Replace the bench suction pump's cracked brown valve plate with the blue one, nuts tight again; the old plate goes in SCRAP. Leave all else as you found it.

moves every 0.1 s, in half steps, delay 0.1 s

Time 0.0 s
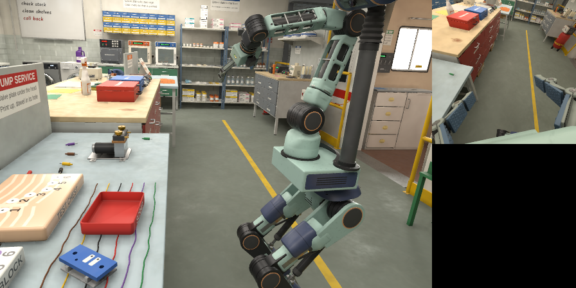C518 R522527568485559579584465542138e617476534

hold
B504500500
B515500500
B529500500
B542500499
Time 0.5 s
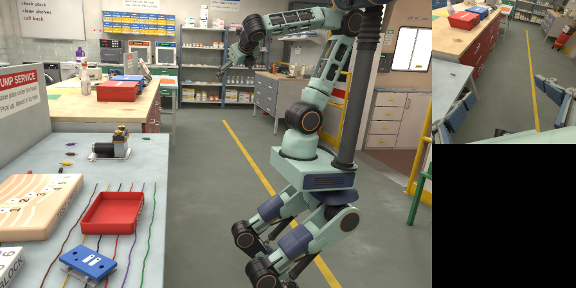C518 R519527567485559579584465542138e615476534

B552500499
B558500499
B559500500
B557500500
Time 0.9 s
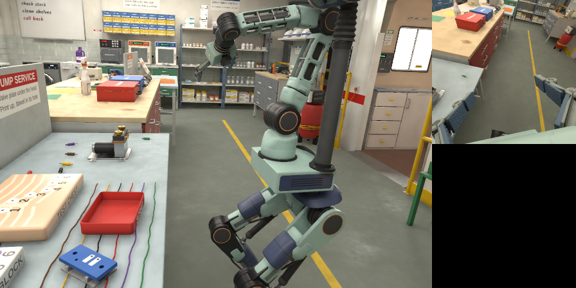C518 R496527562485559579584465542138e594476529

B551500499
B542500499
B529500500
B514500500
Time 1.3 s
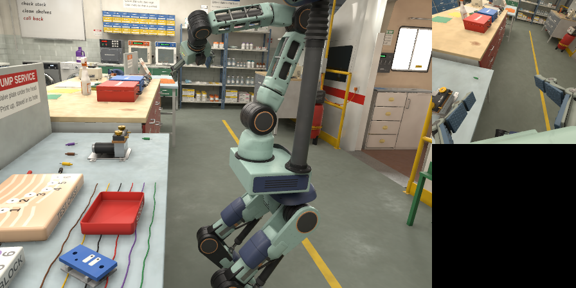C518 R475527558486559579584465541138e571476524

hold
hold
hold
hold
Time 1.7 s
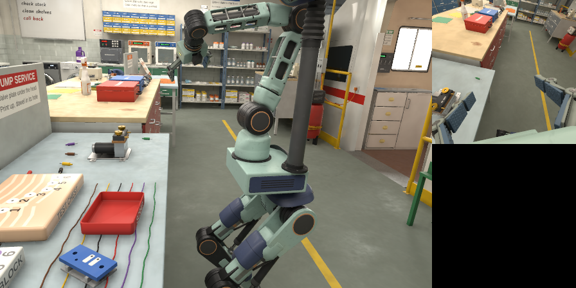C518 R474527558486559579584465541138e568476524

hold
R476512496496508510500
R453524491490518523500e446482496
R441532487481536542500e435482500
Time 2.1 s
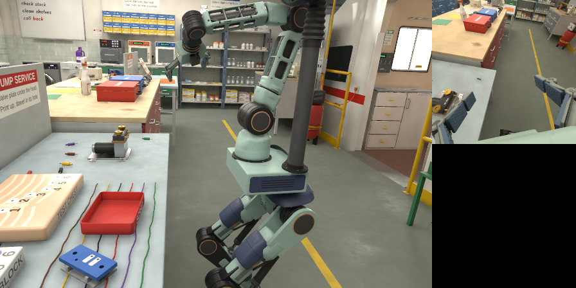C518 R470529557486560579588471538138e566475523

R445530487472552560500e441486499
R451526490469560566500e452490496
R457522491469564566500e458492495
R459522491470566564500e462494496
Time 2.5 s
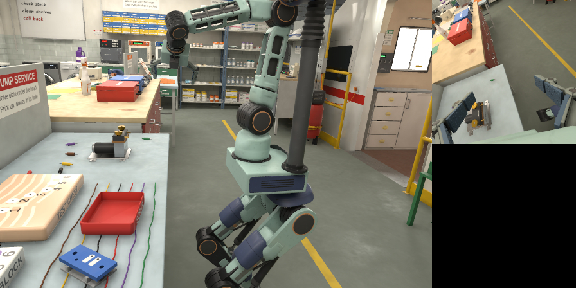C518 R460534555488568572599510507138e553472522

R461522492472568560460e464496496
R459522491473570558460e462498494
R459520491471572556460
R461520492471574554460
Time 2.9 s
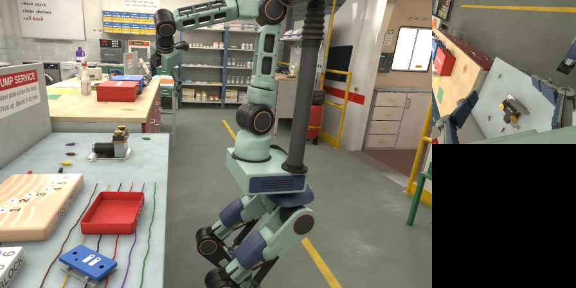C518 R450540552490579561567551446122e543471521

R461522492473578553460
R461522492474580549460
R461522492474580547460
R461522492473582544463
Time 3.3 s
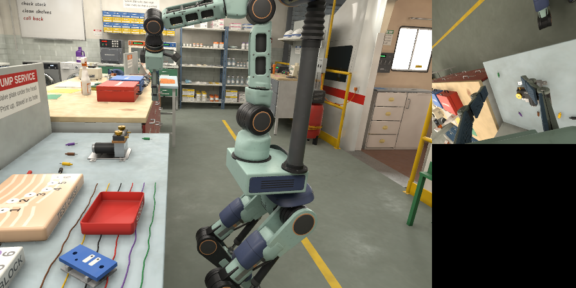C518 R441545550492586550502550413081e534470517

R461522492473582540500
R461524492474586536500
R461524492476586535500
R461524492477588533500
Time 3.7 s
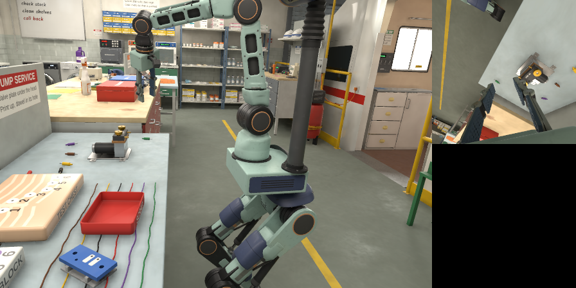C518 R432550548494593537436525427050e524471514

R461524492477590529500
R461524492478590525500
R463524492478590523500
R463524492478592521500
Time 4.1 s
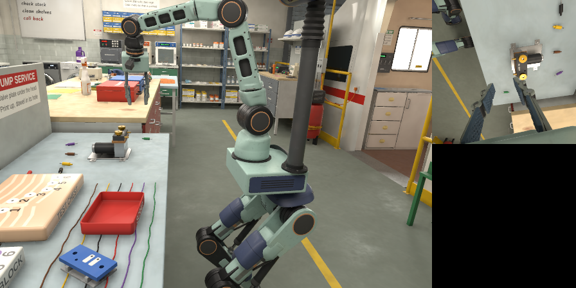C518 R424555546496597524401500484050e512474512

R463524492479592517500
R461524490480594513500
R461526492480594511500
R455534489481592507500
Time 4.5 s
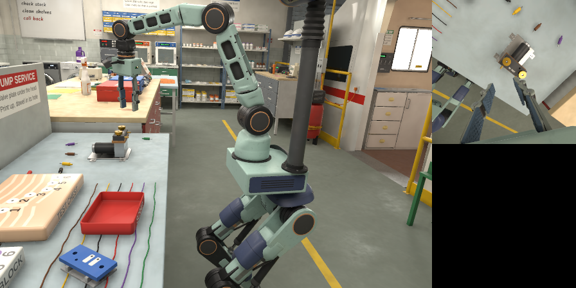C518 R415560544499599511416493554050e500478511

R451540488481586503500
R455542491488560502500
R467536493494532501500
R484520498
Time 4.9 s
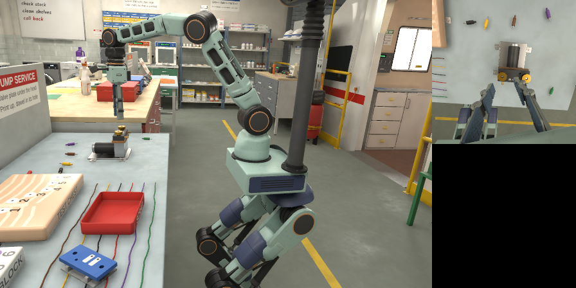C518 R405569542500600501456500590050e487486510

R494508499500502502500
R500500500
hold
hold
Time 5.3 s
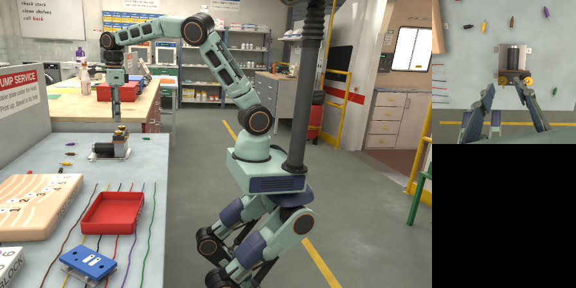C518 R404570542500600500459500591050e484488510

hold
hold
R502500500
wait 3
R504518499
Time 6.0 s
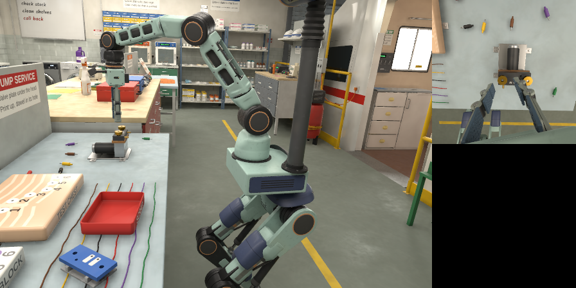C518 R404570542500600500459500591050e485487510

R507538495
R507550495
R507552495
R505542497
